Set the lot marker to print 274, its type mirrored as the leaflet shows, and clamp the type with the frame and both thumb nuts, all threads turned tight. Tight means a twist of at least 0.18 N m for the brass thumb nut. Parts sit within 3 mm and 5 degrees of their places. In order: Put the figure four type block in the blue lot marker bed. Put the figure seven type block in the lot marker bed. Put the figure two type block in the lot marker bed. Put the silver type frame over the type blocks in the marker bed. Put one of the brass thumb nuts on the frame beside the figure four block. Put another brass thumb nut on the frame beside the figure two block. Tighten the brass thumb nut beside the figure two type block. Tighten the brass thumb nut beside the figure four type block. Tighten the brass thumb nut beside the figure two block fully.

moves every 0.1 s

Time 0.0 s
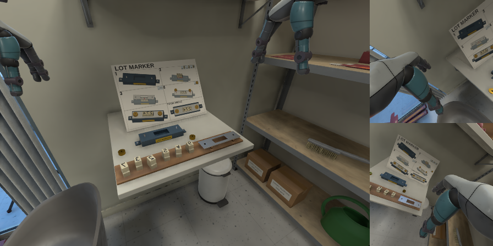C531 R557515351499600501471499596119t521486652i530630654m506630655e654524289 L391529359500600500530500404119t522514652i530370654m506370654e350536250

hold
Li499500500m500502500
Li497500500m500524498
Li495500500m500554482
Li493500499m502566454
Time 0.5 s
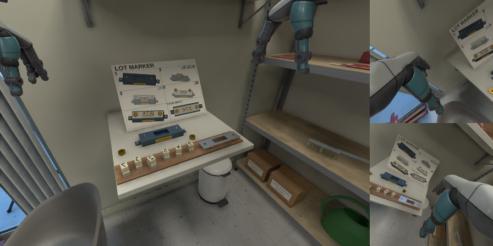C531 R557515351499600501471499596119t521486652i530630654m506630655e654524289 L391529359500600500530500404102t522514652i526371653m506412644e350536250

Lm503548449
Lm502520464
Lm501505485
Lm500502492
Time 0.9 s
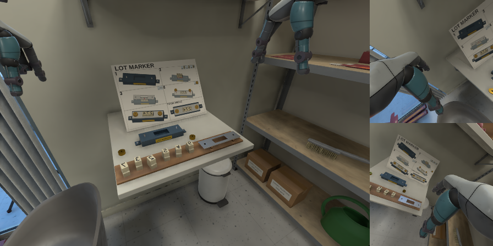C531 R557515351499600501471499596119t521486652i530630654m506630655e654524289 L391529359500600500530500404084t522514652i522374654m508445598e350536250

Li500501500m500501494
R504496501 L506502500500505500500t500497501i500504501m500500496
R511489503 L515505500500513500500t500493501i500506500
R517482505 L527509500500523500500t500490501i499506499
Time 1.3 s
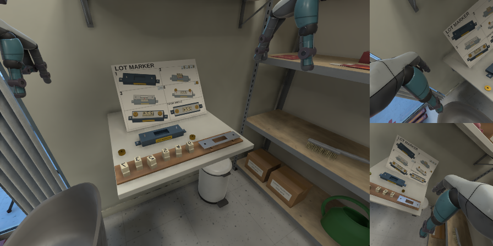C531 R560512351500600501471499596119t521486652i530630654m506630655e654524288 L395531359500600500518500402074t522509653i522382656m508446593e350537250

R519480506 L536511500500532500500t499489501i499507499
R517482506 L542513500500537500500t500490500i500508499
R514486505 L544514500500540499500t500490500i500509500e507514512
R509491503 L545515500499541499500t500489500i500510500e510513516
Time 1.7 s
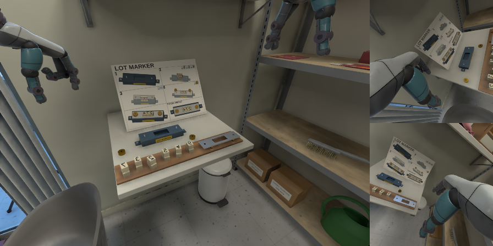C531 R566506353499600501471499596119t521486652i530630654m506630655e654523288 L409535359499600501474500403058t522497653i522391655m508446593e352543253

L545515500499541499500t500489500i500510500
L546515501500540499500t500489500i500511500
L546515501500540499500t500490500i500511500
L546515501499541499500t500491500i501511500
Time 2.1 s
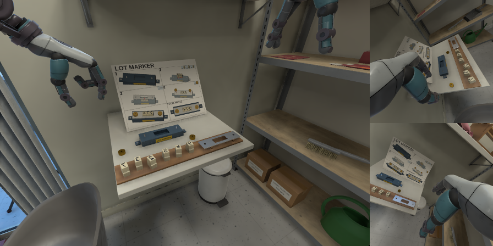C531 R567505354500600501471499596119t521486652i530630654m506630655e654523288 L430542359499600501422500438036t521482653i522406655m508446593e359548263

L546515500499541499500t500491500i500505500
L546514500499541499500t500490500i501505500
L546515500499541500500t500501500i500502500e538504539
L547514500499541500500t500496499i501510499m500500498e541500539
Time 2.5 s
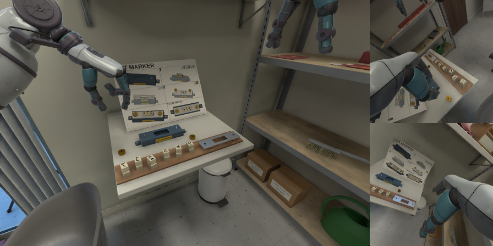C531 R567505354500600501471499596119t521486652i530630654m506630655e654522288 L448547359500600501400500490026t521476654i522412655m508446593e372553277

L547514501499540500500t500499500i500502500m500500499e543498537
L547515500499540500500t500495500i500501500m500500501e541488534
L546515500499540501500t500499500i500499500m500500501e537473529
L545514500500540501500t501492498i501508498m500500498e536459527
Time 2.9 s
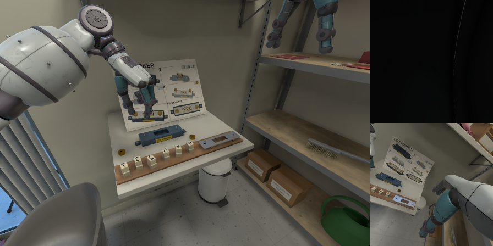C531 R567505354500600501471499596119t521486652i530630654m506630655e654522288 L464553359500600500408500539021t522472653i523415655m508446593e388548291

L545513500500540500500t500498500i500499500m500499500e539453525
L546515500500540500500t500497500i500501500m500500501e544454523
L546518500500540500500t499502501i499495501e550453522
L542523500500537501500e550463519
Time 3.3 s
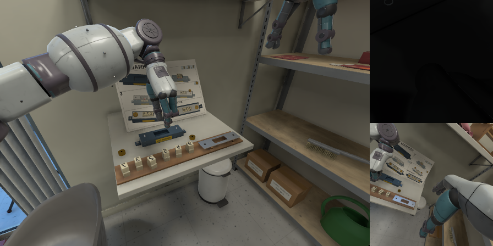C531 R567505354500600501471499596119t521486652i530630654m506630655e654523288 L485561359501600500449500586018t522469653i523416654m509446593e405530300

L535528500500532501500e545475515
Re500499499 L525530500500523500500e533489510
L515529500500514500500e520499506
L506524500501506500500
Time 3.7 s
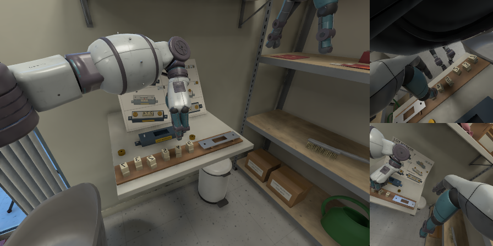C531 R567505354499600501471499596119t521486652i530630654m506630655e654523288 L494572359500600499475501597019t521470653i523414655m509446593e419524305

L502520499501502500500
L500512500
L500506500500500500500
hold
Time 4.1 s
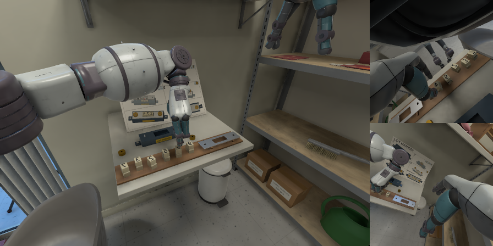C531 R567505354500600501471499596119t521486652i530630654m506630655e654523287 L494577359500600500476500597019t521470653i523414655m509446593e420527305

hold
hold
hold
hold
L500507498
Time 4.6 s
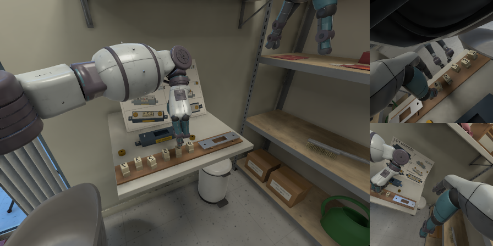C531 R567505354499600501471499596119t521486652i530630654m506630655e654523287 L494577359500600500476500597019t521470653i523414655m509446593e420528305

L501515496
L500520496
L500519498e497508500
L500515499e498505500
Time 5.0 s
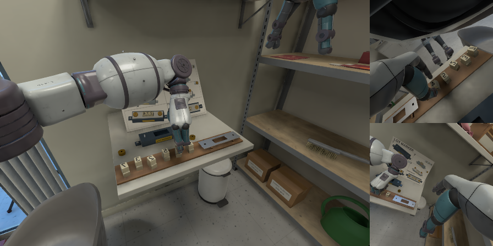C531 R567505354499600501471499596119t521486652i530630654m506630655e654522287 L495584357500600500476500597019t521470653i523414655m509446593e418531305

L500511499
hold
L500502500
hold
hold
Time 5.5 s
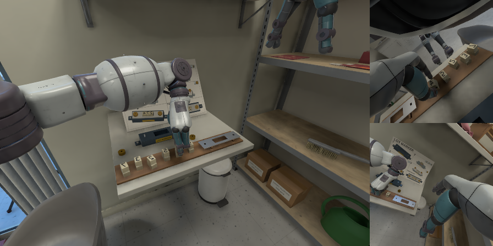C531 R567505354499600501471499596119t521486652i530630654m506630655e654522288 L495586357500600500476500597019t521470653i523414655m509446593e418532305

hold
Lt500495500i500503500
Lt500494500i500504500
Lt500494500i500504500
Lt500495500i501504500
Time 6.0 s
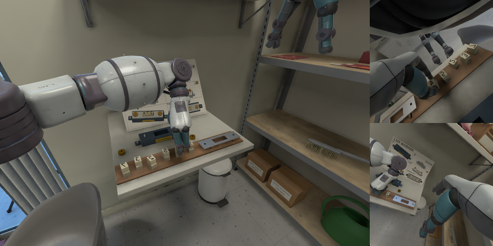C531 R567505354499600501471499596119t521486652i530630654m506630655e654522288 L495586357500600500476500597012t521465653i523418655m509446593e418532305

Lt500496500i501504500
Lt500496500i501504500
Lt500500499i499500500
Lt500496499i500504499m500500498
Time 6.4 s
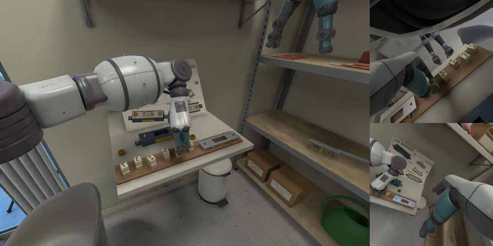C531 R567505354499600501471499596119t521486652i530630654m506630655e654522288 L495586357500600500476500597009t521462654i523420655m509446593e418532305

Lt501491497i501508497m500501496
Lt501488497i502511497
Lm500500496
Lm500500496
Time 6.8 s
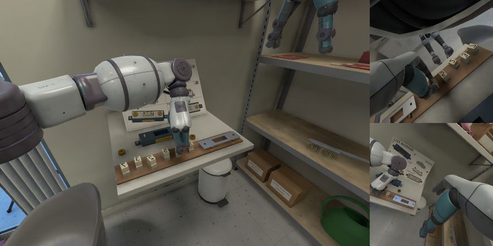C531 R567505354499600501471499596119t521486652i530630654m506630655e654522288 L495586357500600500476500597006t522461653i524421654m509446590e418532305

Lm500500496
Lm500500496
Lm500500496
L500499500
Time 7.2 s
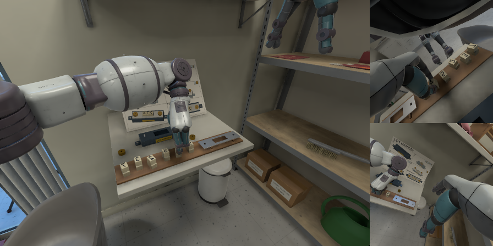C531 R567505354499600501471499596119t521486652i530630654m506630655e654522288 L495586357500600500476500597007t521461653i524421654m509446584e418532305

L500490500m500500496
L500480500500499500500
L498472502500491500500e495484497
L495471505500481500500m500498498e487484494
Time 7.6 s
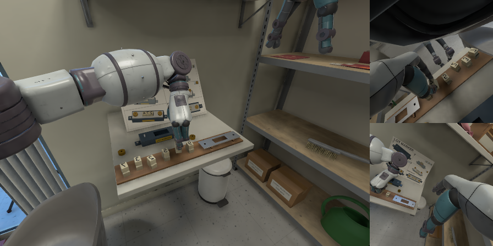C531 R567505354499600501471499596119t521486652i530630654m506630655e654522288 L495581357500600500475500597007t521461653i524421654m509446580e418529305

L492479509500470500500e476491490
L490490511500463500500e468498487
L489499512500459499500e462499484
L489500512500458499500e460497481
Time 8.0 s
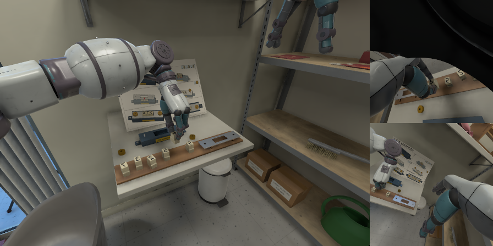C531 R567505353499600501471499596119t521486652i530630654m506630655e654522287 L491573361499600500431499573008t521461653i524421654m509444578e407525300

L490501511500458499500e459496478
L490500511501458499500e460494477
L489501511501458499500e461490475
L489501512501458499500e464486474
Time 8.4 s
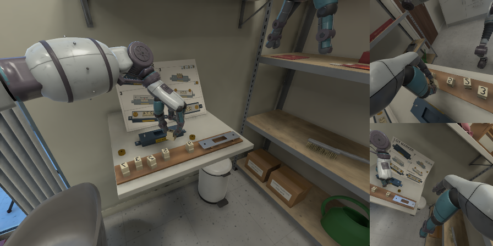C531 R567505354499600501471499596119t521486652i530630654m506630655e654522288 L487574366498600499403499523008t521461653i524421654m509444578e392523292

L489501511501458499500e470481476
L490501511501458499500e474476475
L490500511502458499500e481466476
L490501511502458499500e489459478
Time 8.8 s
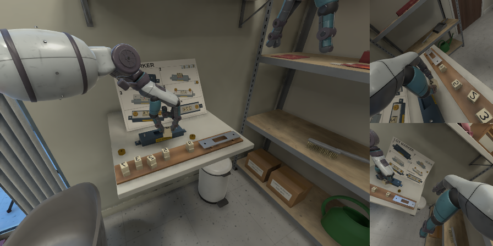C531 R567504353499600501471499596119t521486652i530630654m506630655e654522288 L483574371499600498406499465007t521460653i524421654m509444578e383512283

L490500511502460500500e498452480
L491501510501461500500e509448484
L491501510501463500500e519445487
L491501510501464500500e528444490
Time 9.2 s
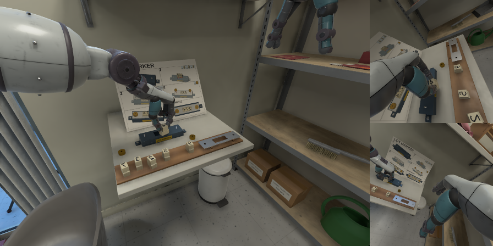C531 R567505354500600501471499596119t521486652i530630654m506630655e654522288 L480574375500600499438499422007t521460653i524421654m509444578e386493277

L491501509501465501500e529454494
L492501509501465501500e520477500
L492501509501465501500e508502507
L490502511501463502500e501521514
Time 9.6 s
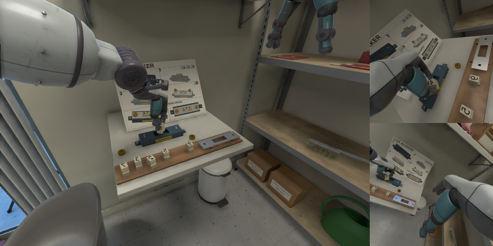C531 R567505354499600501471499596119t521486652i530630654m506630655e654523288 L476574379501600499476499403007t521460653i524421654m509444578e393483277

L490502513501460502500e502532521
L491505513501459502500e509535526
L492509511501461502500e518523524
L495513507500473502500e519510517
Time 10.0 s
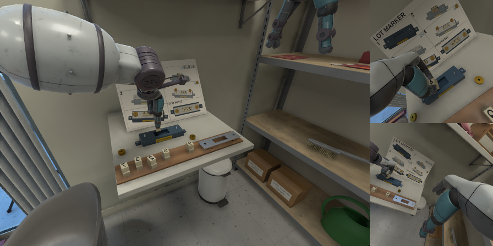C531 R567505354500600501471499596119t521486652i530630654m506630655e654522288 L472576384501600500536499407007t521460653i524421654m509444578e395495285

L498513504500486502500
L499509501
hold
hold
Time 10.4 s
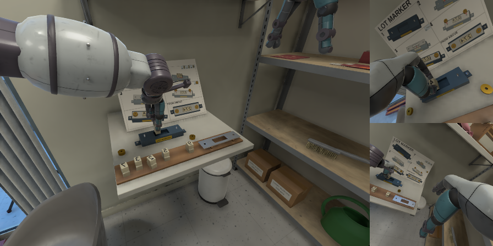C531 R567505354500600501471499596119t521486652i530630654m506630655e654522288 L471580385500600500547500412007t521460653i524421654m509444578e399496288

hold
hold
hold
hold
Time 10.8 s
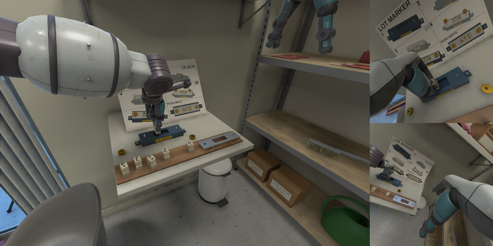C531 R567505354499600501471499596119t521486652i530630654m506630655e654522288 L471580385500600500547500412007t521460653i524421654m509444578e399496288

L500501500501499500500
L499502499502497500500
L499504497503496500500
L499505498
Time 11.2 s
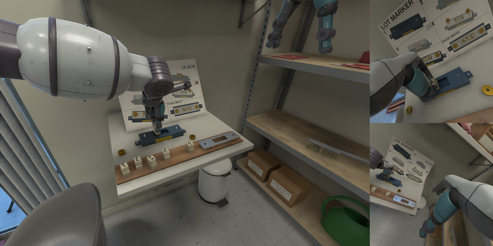C531 R567505354499600501471499596119t521486652i530630654m506630655e654522288 L471580384500600502550502413007t521460653i524421654m509444578e399496288

L500506499
L499506500
L499506500t502490497
L499506499
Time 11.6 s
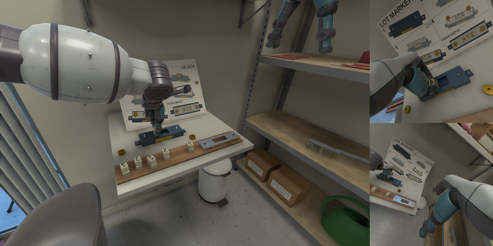C531 R567505354499600501471499596119t521486652i530630654m506630655e654522288 L471583384500600503550502414007t521460653i524421654m509444578e399497288

L499506499
L499506499
L499505500
L500503500
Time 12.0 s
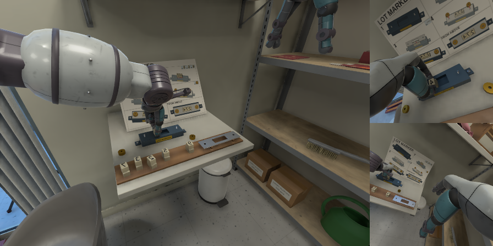C531 R567505354499600501471499596119t521486652i530630654m506630655e654522288 L471585384500600503550502414007t522460653i524421654m509444578e398499288

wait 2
Lt501495499i501505499
Lt500501500i500501500
Li500499500
hold
Lt500501500i500499500
Li500499500
Lt500505500i499495500m500500501
Lt500508500i499494500m500501506
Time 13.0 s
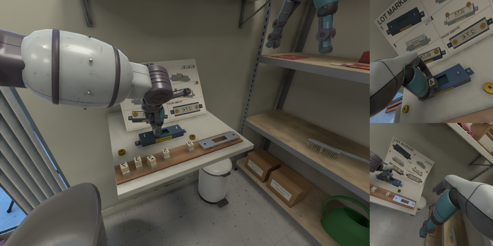C531 R567505354499600501471499596119t521486652i530630654m506630655e654522288 L471585384500600503550502414012t522463653i524418655m509444579e398499288

Lt500509500i499496500m500500507
Lt500507500m500500507
L500496500t500501500m500500507
L500488500m500501506e501492497
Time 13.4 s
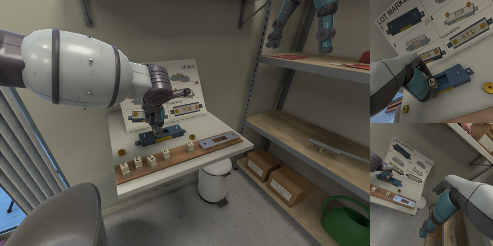C531 R567505354499600501471499596119t521486652i530630654m506630655e654522288 L471585384500600503550502414022t521472653i523414655m509445587e398499288

L498478496m500501505e498485492
L496472487500499500500t500499500m500500502e494482488
L491476474500498500500m500500502e486483483
L486487461499497500500e474495480
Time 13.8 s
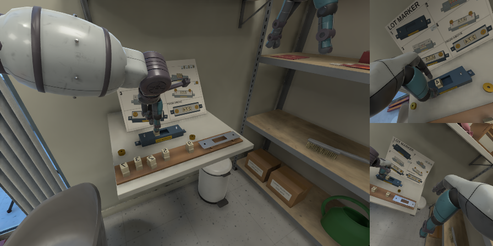C531 R567505354499600501471499596119t521486652i530630654m506630655e654522287 L470577381500600503551503414020t522470653i523414655m509446592e395492284

L483497453499497500500e465508479
L482501451498497500500e466508478
L482501451498497500500e470503477
L484500451498497500500e468511478
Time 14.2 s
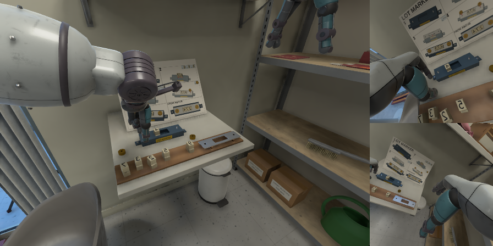C531 R567505354499600501471499596119t521486652i530630654m506630655e654522287 L462575360500600502555502416020t522470653i523414655m509446593e382494275

L485500453498497500500e470513479
L485501458498497500500e476508480
L487502465e482500481
L490503470498498500500
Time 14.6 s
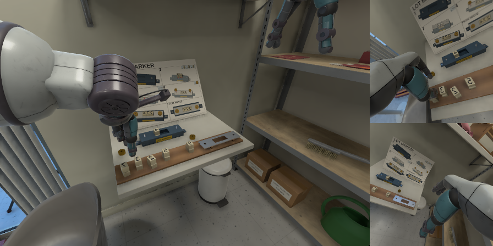C531 R567505354499600501471499596119t521486652i530630654m506630655e654522288 L456575343500600502558501418020t522470653i523414655m509446593e372497266

L493505477
L495507485
L497507493499499500500
hold
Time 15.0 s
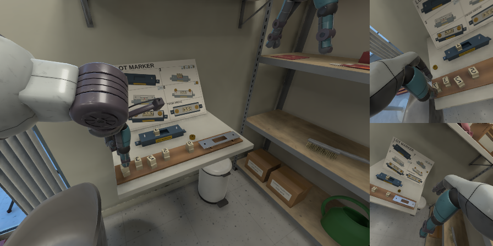C531 R567505354499600501471499596119t521486652i530630654m506630655e654522288 L454577336501600501559500419020t522470653i523414655m509446593e368498263

hold
hold
hold
hold
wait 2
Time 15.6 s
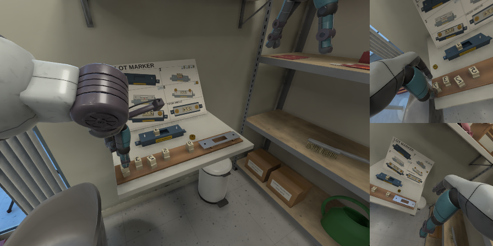C531 R567505354499600501471499596119t521486652i530630654m506630655e654522288 L454577336501600500559500419020t522470653i523414655m509446593e368499263

L499507500500501501500
L498513500
L498518500e501506504
L498516500
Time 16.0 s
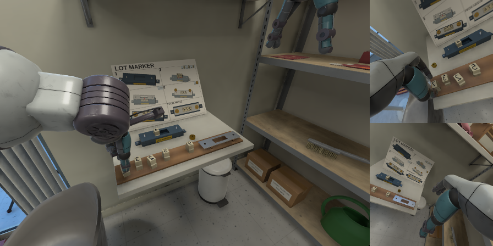C531 R567505354500600501471499596119t521486652i530630654m506630655e654522288 L453583336500600500559500419020t522470653i523414655m509446593e368500264

L499513500
L500509500
L500505500
hold
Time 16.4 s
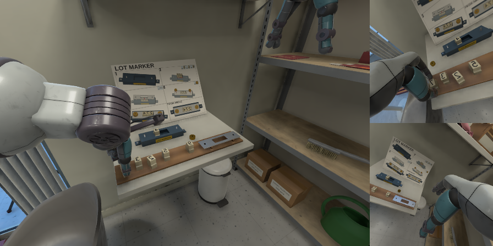C531 R567505354499600501471499596119t521486652i530630654m506630655e654522288 L453586336500600500559500419020t522470653i523414655m509446593e368502265

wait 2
Lt500498500i500503500
Lt499497500i500505500
hold
Lt500497500i501505500
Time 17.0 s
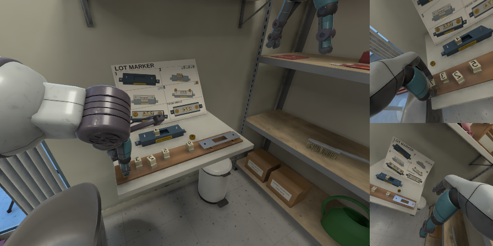C531 R567505354499600501471499596119t521486652i530630654m506630655e654522288 L453586336500600500559500419015t521468653i523418655m509446593e368502265

Lt500497500i500505500
Li500505500
Lt500497500i500505500
Lt500497500i501505500
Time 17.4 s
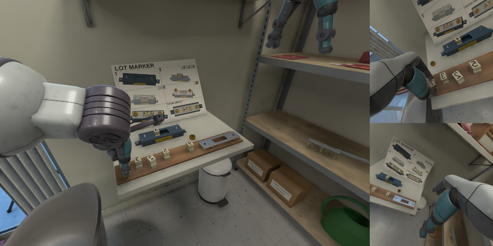C531 R567505354499600501471499596119t521486652i530630654m506630655e654522288 L453586336500600500559500419010t521465653i523423655m509446593e368502265

Lt500501500i500501499
Lt501496499i501505498m500500498
Lt501491498i501509497m500501496
Lt501488497i502511497
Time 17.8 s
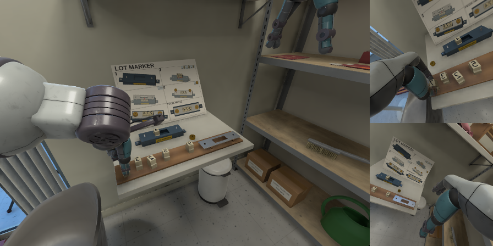C531 R567505354499600501471499596119t521486652i530630654m506630655e654522288 L453586336500600500559500419009t521465653i524425654m509446590e368502265

Lm500500496
Lm500500496
Lm500500496
Lm500500496
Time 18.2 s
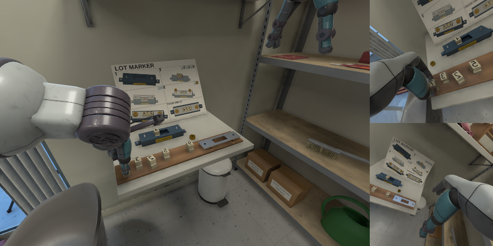C531 R567505354499600501471499596119t521486652i530630654m506630655e654522288 L453586336500600500559500419008t521464653i524425654m509446585e368502265

hold
L500499500m500500496
L500491500
L501482501m500500497
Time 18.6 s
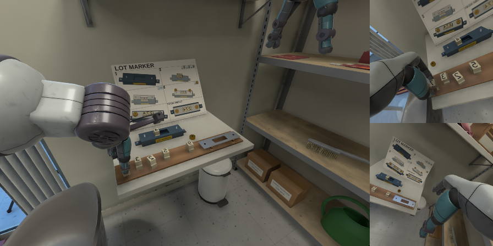C531 R567505354500600501471499596119t521486652i530630654m506630655e654522287 L453584336500600500559500419008t521464653i524425654m509446581e368502265

L503471505m500499498e502485495
L506467512500501500500e504493501
L512476527499502500500t502490498m500498498e509506514
L518491541499503500500
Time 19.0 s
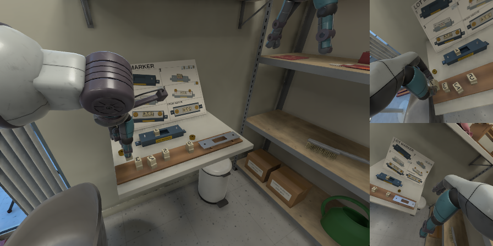C531 R567505354499600501471499596119t521486652i530630654m506630655e654522288 L455574341500600500557500418009t521464653i524425654m509445579e370500266

L521500550500504500500
L523500551501504500500
L523500549501504500500e529503528
L522500548501504500500e531502527
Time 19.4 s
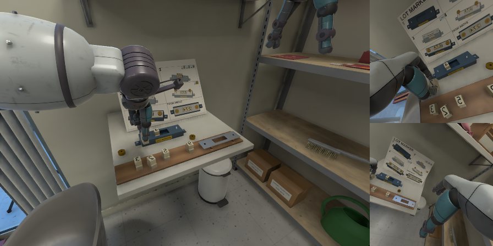C531 R567505354500600501471499596119t521486652i530630654m506630655e654522288 L465573363499600499553499415009t522464653i524425654m509444578e381503278

L521500549501504500500e529505525
L521501548501503500500e529507524
L520501545502503500500e528505521
L517503538502503500500
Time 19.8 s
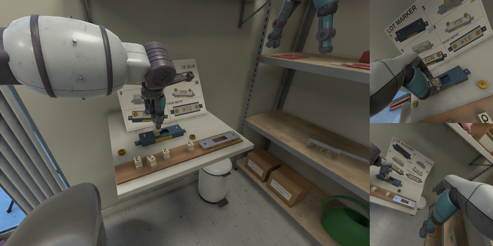C531 R567505354500600501471499596119t521486652i530630654m506630655e654522287 L473573381499600499549499413009t522464653i524425654m509444578e393504288

L512508527
L508515517501502500500
L503518508
L501516503
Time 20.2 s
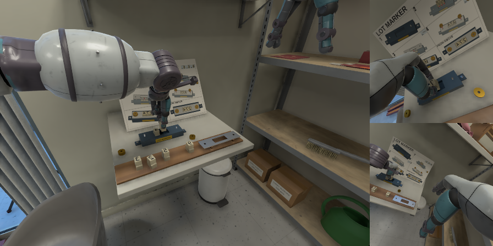C531 R567505353500600501471499596119t521486652i530630654m506630655e654522288 L476578387499600499547500412009t522464653i524425654m509444578e399509292

L500508500
L500503500
hold
hold
hold
